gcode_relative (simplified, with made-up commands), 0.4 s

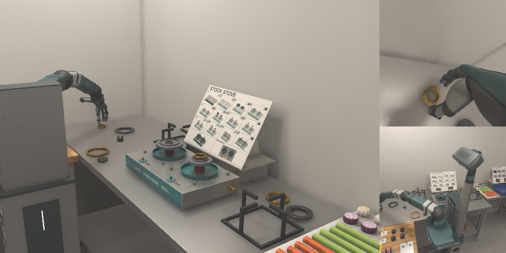R 626 -545 48, -1 1 -100, 70 -71 -1, 63, tips 15 8 124, 24 86 125, 7 86 125. Base. Camera -1546 258 695, 80 -53 -29, -55 -83 1

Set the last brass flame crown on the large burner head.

G91 G1 X1.5 Y-0.6 Z-1.3 A0.0 B0.0 C0.0 S63.4
